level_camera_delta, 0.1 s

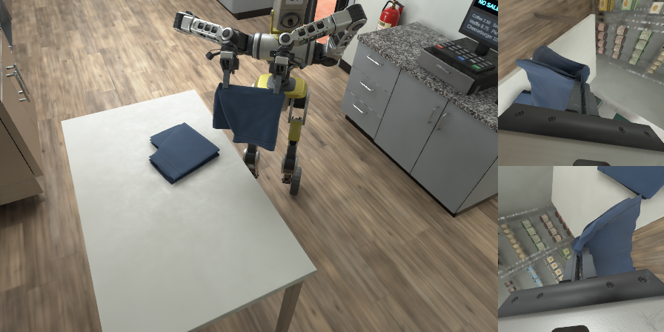R -68 774 1197, -6 61 -79, 10 79 61, 7. L 133 774 1167, -17 61 -77, -9 -79 -61, 5. Base. Camera 1937, 2 72 70, 100 -3 0

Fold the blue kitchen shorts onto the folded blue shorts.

R498499501500501500499 L502500500500499500495 B500500429
